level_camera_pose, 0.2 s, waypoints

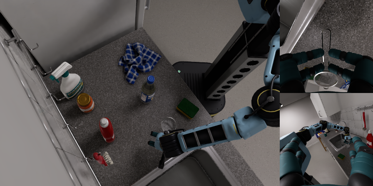R 183 485 693, 26 7 -96, -89 39 -22, 112, tips 19 -66 131, 19 66 131, -19 66 131, -19 -66 131. L 153 932 137, 4 98 18, -96 -1 28, 7, tips 19 11 108, 19 -12 108, -19 -12 108, -19 11 108. Camera 1004, 6 93 35, 100 -6 0
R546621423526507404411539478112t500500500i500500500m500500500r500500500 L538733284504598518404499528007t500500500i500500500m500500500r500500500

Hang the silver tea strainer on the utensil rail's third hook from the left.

L536723285498600507406496534000t500494495i500510493m500510493r500490492
